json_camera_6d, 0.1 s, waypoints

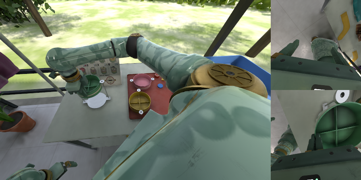R -275 21 494, -1 62 78, -18 -77 61, 3. L -357 428 445, 0 62 78, 65 -60 47, 110. Base. Head -50 52. Camera 1384, 0 -62 -78
{"right": {"position": [-0.275, 0.021, 0.494], "rotation": [-0.984, 0.135, -0.115, -0.177, -0.771, 0.611], "gripper": 0.003}, "left": {"position": [-0.357, 0.428, 0.445], "rotation": [-0.762, -0.507, 0.403, 0.648, -0.596, 0.474], "gripper": 0.110}, "base": [0.000, 0.000, 0.000], "head": [-0.866, 0.899]}

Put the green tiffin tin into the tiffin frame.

{"right": {"position": [-0.274, 0.022, 0.496], "rotation": [-0.984, 0.135, -0.116, -0.178, -0.774, 0.608], "gripper": 0.000}, "left": {"position": [-0.356, 0.428, 0.444], "rotation": [-0.762, -0.507, 0.403, 0.648, -0.596, 0.474], "gripper": 0.110}, "base": [0.000, 0.000, 0.000], "head": [-0.866, 0.899]}
